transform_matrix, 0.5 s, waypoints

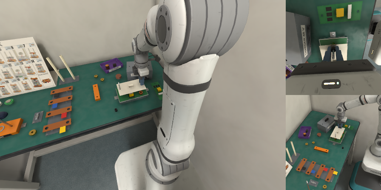R 466 -36 81, 0 0 -100, -100 0 0, 14. Camera -4 124 555, 60 -22 -77, -34 -94 0
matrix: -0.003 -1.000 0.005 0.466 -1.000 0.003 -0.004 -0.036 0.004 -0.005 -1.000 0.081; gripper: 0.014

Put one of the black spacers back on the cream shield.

matrix: -0.003 -1.000 0.004 0.467 -1.000 0.003 -0.005 -0.036 0.005 -0.004 -1.000 0.079; gripper: 0.027
